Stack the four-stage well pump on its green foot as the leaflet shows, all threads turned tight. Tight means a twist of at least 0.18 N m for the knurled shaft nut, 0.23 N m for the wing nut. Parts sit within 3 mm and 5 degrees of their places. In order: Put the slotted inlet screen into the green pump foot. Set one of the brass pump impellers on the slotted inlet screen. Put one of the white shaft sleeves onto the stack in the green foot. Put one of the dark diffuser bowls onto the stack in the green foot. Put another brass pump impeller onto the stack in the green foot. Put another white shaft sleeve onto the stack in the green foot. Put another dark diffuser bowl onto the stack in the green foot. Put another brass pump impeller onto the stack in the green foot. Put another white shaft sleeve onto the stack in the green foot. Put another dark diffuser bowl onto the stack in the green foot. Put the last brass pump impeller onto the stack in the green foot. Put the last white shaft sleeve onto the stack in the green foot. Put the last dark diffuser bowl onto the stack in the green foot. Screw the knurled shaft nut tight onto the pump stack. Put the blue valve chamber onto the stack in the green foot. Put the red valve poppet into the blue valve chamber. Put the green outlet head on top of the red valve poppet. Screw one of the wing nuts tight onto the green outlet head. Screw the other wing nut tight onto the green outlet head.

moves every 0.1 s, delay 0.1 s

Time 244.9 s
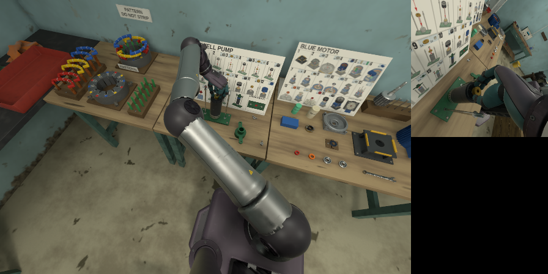C561 R514651388498599487599500485020t513528625i524563625m506563625r490543556l478542551e487587308 E517561

R498499496500432499500t501496499m500504500l500499503e482458446
R499499497501430499500t501498499r500498507l501497504e497451452
R500499497501429499500t501500500m501500500r500500504l501499505
R500499496501431499500r500500504l500500503
R500500495501433500500l500500503
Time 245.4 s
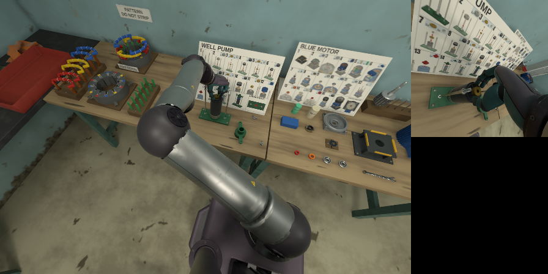C561 R514651388509599490567501574030t515524624i524569625m506569625r490541562l478539555e484567288 E517561

R500499496501441500500r500500502
R499497497502451500500r500500502
R499497498502458500500l501500501e577469517
R499497498501462500500r500499501l501500501
R500497499501463501500e578487519
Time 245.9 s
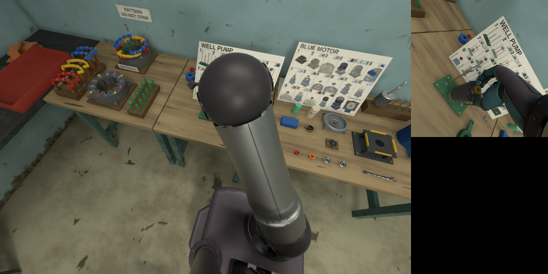C561 R514652387514599501488501599029t515524625i524569625m507569625r490541565l478539559e514544291 E517561

R501496499501464501500
R501496499501464501500e574501518
R501497499501463501500e571508518
R501497499500456501500
R501497500500447502500
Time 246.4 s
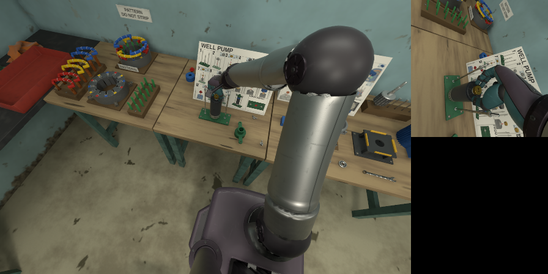C561 R514652387512599508438501578029t515524625i524569625m507569625r490540566l479539559e546541299 E517561

R502497500500438502500
R503497500500433502500
R503498499500430502500e526549539
R501498498500429501500
R503499500500430500500
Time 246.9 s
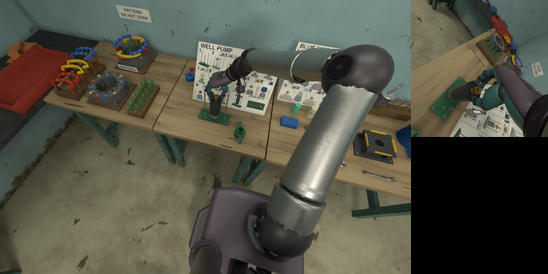C561 R513651387500599514400500499029t515524625i524569625m506568625r490540566l479539559e569557312 E517561

R503499501499430500500
R503500501499430500500
R502500501499430499500
R502500499499445499500
R501499498499468499500
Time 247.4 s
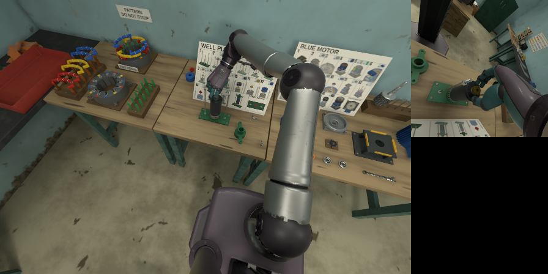C561 R514651388487599508453501411029t515524625i524569625m507569625r490540566l479539559e558579329 E517561

hold
hold
hold
hold
hold
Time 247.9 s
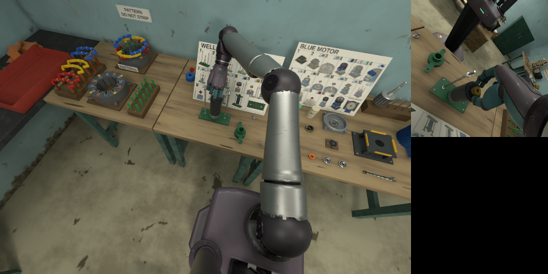C561 R514651387486599503480500402029t515524625i524569625m507569625r490540566l479539559e551585332 E517561

Rt500506500i500495500m500496500
hold
Ri500495500m500496500
Rt500505500i500495500m500496500
Rt500500499i500495500m500496500
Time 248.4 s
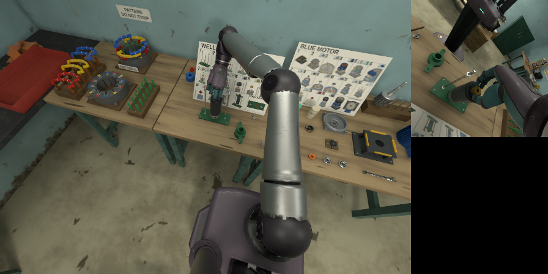C561 R514651387486599503480500402020t515529625i524564625m507565625r490540566l479539559e551585332 E517561

Rt500499500i500499500m500495501
Rt500506498i499497499m500499499
Rt501514497i499495498m499497498r500500497l500500498
Rt502518495i499493498m499495497
Rt501513497i499494498m500496498r500500497l501500497
R500499498500505500500i499493498m500495498r500500497
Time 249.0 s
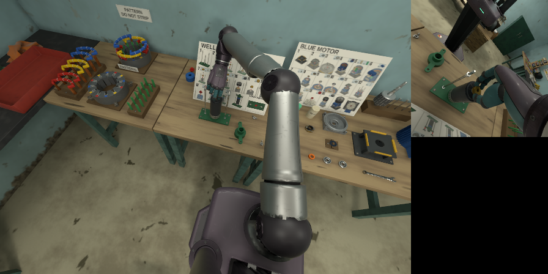C561 R514651388486599503480500402016t515532624i524562626m506563625r490540563l479539557e551585332 E517561

R500499498500525500500l501501498
R500499497500547500500t501513496r500500497l500500498
R500499497500562501500t502514496i498492498m500494498l500500498
R500499497500568501500t502515495i498492497r500501497l500500498
R499499497500569501500t503517495i498491497m500493497r500501497l500501498
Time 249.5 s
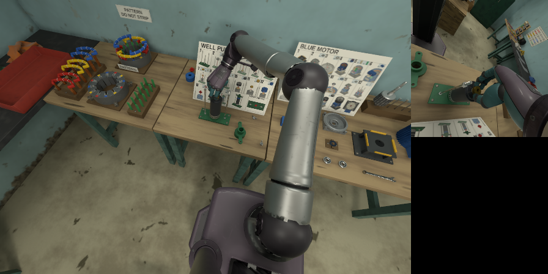C561 R514651387490599509439500421016t514532624i524562626m506563625r490540560l479540554e562576327 E517561

R499499497501570501500l500501498e517447457
R498499498501570501500r500501498
R498499498501569500500l500501499
R499499499500568500500
R499499499501565500500r500501499l500501499
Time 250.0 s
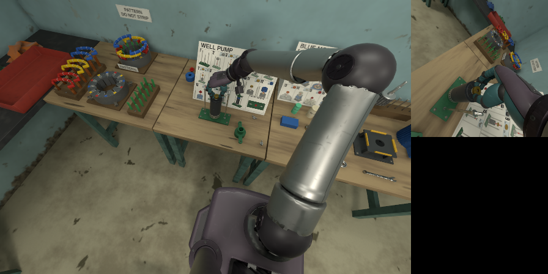C561 R514651387503599513401500515016t514531624i524562625m506562625r490541557l478541552e568554310 E517561

R499499499501555500500
R500499499502545500500
R500499499501538500500e436487483
R500499499501536500500
R500500500500535500500e426500483
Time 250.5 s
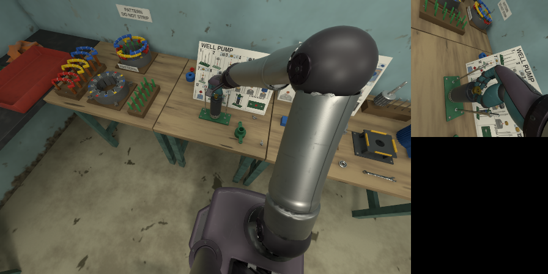C561 R514651387511599507444500583015t514532624i524562625m506563625r490542556l478542551e544541298 E517561

R500500500500535499500e423507482
R500499500500535499500
R500499500500537498500e422522481
R501500500500544498500
R501499501500552498500
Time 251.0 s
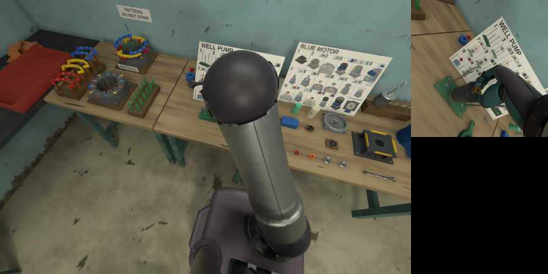C561 R514651387512599499501501600015t514532624i524562625m506563625r490542556l478542551e513544291 E517561

R501498501500559498500
R501498501500564498500
R502499501500567498500
R502499501500569499500
R503499500499569499500
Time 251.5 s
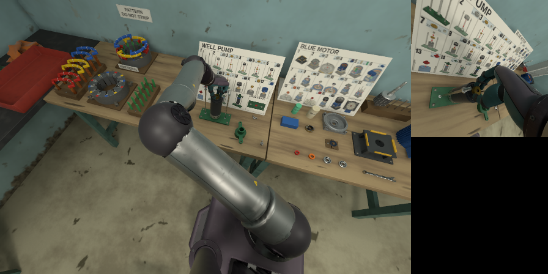C561 R514651388508599490574501567016t515531625i524562625m506562624r490542556l478542551e484568289 E517561

R503499500499568499500
R503499499498553499500t504518494r499501500
R502499498498534499500
R502498498498516500500
hold
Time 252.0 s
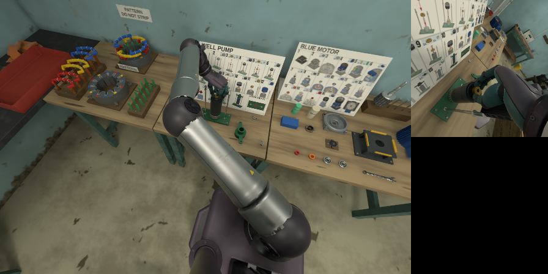C561 R514651388497599487598500482015t514531625i524561625m506563625r490543556l478542551e488585308 E517561

R501499498499502500500
hold
hold
R501499498499499500500t504515495i499493498m500495498
R501499499500495500500t502506498i499497499m500498499
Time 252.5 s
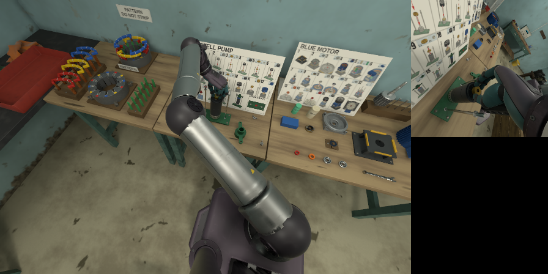C561 R514651388497599487598500479016t514531625i524561625m506562625r490543556l478542551e489586310 E517561

R500499499500476500500t500499500i500501500m500501500
R500498499500454500500t500498500i500503500m500503500
R499498497500438500500t500496500i500505500m500505500
R499499496500431500500t500495500i500506500m500506500r500498503l500499503
R499500496501430499500t500495499m500503500r501497504
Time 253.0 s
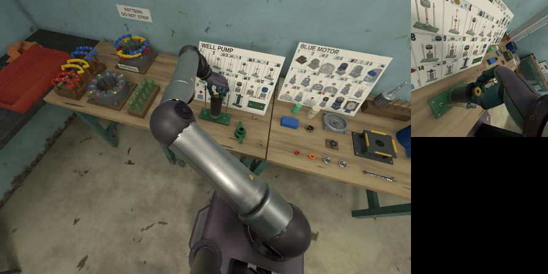C561 R514651388504599487594501533024t515527625i524565625m506566625r490543556l478542551e484578299 E517561

R499500496501430499500t500498500r500500505l501498506
R499500496501432499500r500500503l501499503
R499500496501434500500t500501500r500500502l500500503
R499500497501443500500m500500501r500500502l500500502
R499498497502453501500r500500502e577462515
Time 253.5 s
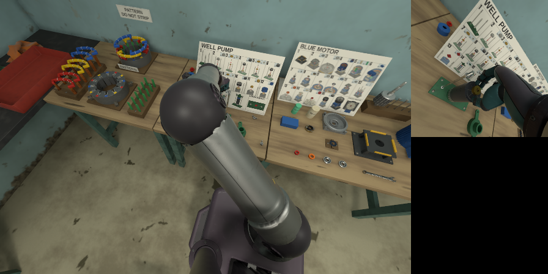C561 R515652388513599495529501596030t515524624i524569625m506569625r490541562l478540556e497553288 E517561

R499497498501460501500r500500502
R500497498501464501500r500500502l501500501e575482517
R500497499501465501500r500500502
R500497499501465501500e575497518
R501497499501465501500r500499501l500499501e571503517
